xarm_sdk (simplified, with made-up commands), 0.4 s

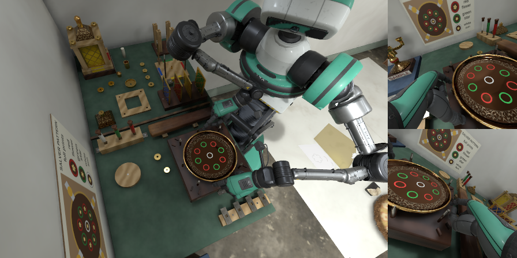R 321 -34 58, 21 -5 -98, 84 -51 20, 0, tips 33 77 95, 37 110 121, 5 40 64, -10 37 58, -22 37 54. L 481 163 71, -11 -35 -93, -95 31 0, 59, tips 15 4 125, 15 -97 126, 6 -44 74, -10 -41 62, -22 -40 56. Base. Camera 755 188 805, -40 -31 -86, -71 70 8
right.set_servo_cartesian([321.0, -33.6, 58.3, 168.3, -3.8, 59.6])
right.set_gripper_position(0)
right.move_thumb(32.8, 77.0, 95.3)
right.move_index(37.1, 110.2, 120.6)
right.move_middle(5.2, 40.3, 63.8)
right.move_ring(-9.8, 37.4, 58.3)
right.move_little(-22.2, 37.2, 54.3)
left.set_servo_cartesian([481.0, 163.0, 71.2, -180.0, -21.7, -108.1])
left.set_gripper_position(526)
left.move_thumb(15.2, 4.1, 124.5)
left.move_index(15.3, -96.9, 125.5)
left.move_middle(6.4, -43.7, 73.7)
left.move_ring(-9.7, -41.0, 62.4)
left.move_little(-21.8, -40.1, 56.5)
base.move(0.0, 0.0, 0.0)

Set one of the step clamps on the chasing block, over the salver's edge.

right.set_servo_cartesian([320.8, -33.7, 59.7, 168.3, -3.7, 59.7])
right.set_gripper_position(4)
right.move_thumb(32.7, 77.0, 95.3)
right.move_index(30.1, 110.2, 121.3)
right.move_middle(5.2, 40.0, 63.4)
right.move_ring(-9.9, 37.5, 58.2)
right.move_little(-22.0, 37.6, 54.7)
left.set_servo_cartesian([480.9, 163.0, 73.0, -180.0, -21.7, -108.1])
left.set_gripper_position(523)
left.move_thumb(15.7, 4.0, 124.3)
left.move_index(15.4, -97.2, 125.5)
left.move_middle(6.4, -43.9, 73.5)
left.move_ring(-9.7, -41.0, 64.4)
left.move_little(-21.7, -40.1, 58.2)
